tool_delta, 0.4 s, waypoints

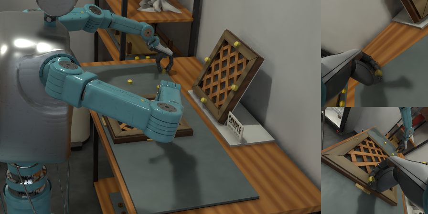R 45 904 1497, 0 100 0, -22 0 98, 14, tips 15 32 124, 23 62 125, 6 62 125. L 87 935 2078, 0 100 0, -92 0 -39, 17, tips 15 -29 125, 24 -63 125, 6 -60 126. Base. Camera 965, 4 48 88, 100 -8 0

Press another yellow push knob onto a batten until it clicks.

R500500502500500500486t502523491i498489497m500488495 L500500500500500500483t500490498i499503499m500502498 B500500500
